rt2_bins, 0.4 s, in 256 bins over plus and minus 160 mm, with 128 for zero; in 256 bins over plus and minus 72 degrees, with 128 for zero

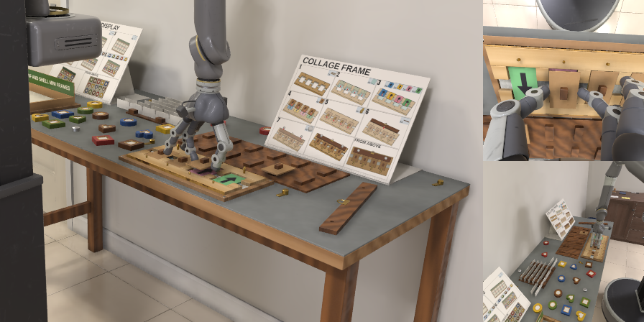R 440 -161 46, 0 0 -100, 19 98 0, 51, tips 0 -38 176, 30 107 170, 0 37 178, -30 108 169. Base. Camera -802 -980 539, 82 47 -32, 51 -86 6

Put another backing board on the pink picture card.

0 128 128 124 128 128 128 194 128 128 128 128 128 128 128 128 128 128 128 128 128 128 128
